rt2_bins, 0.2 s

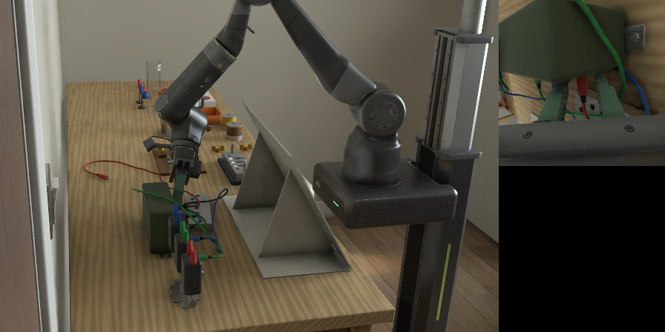R 571 47 52, 24 68 -69, 0 -71 -70, 32. Base. Camera 787 1459 692, -25 -90 -36, -97 25 4

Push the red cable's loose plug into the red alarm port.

0 125 118 137 128 128 128 182 128 128 128
